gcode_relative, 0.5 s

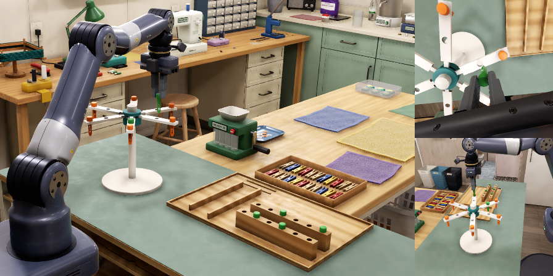R 605 159 323, -1 0 -100, 17 -99 0, 17. Base. Camera -689 -1161 869, 71 61 -35, 66 -75 4

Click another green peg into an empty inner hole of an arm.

G91 G1 X-0.5 Y8.2 Z-8.7 A0.3 B-0.3 C0.6 S7.4
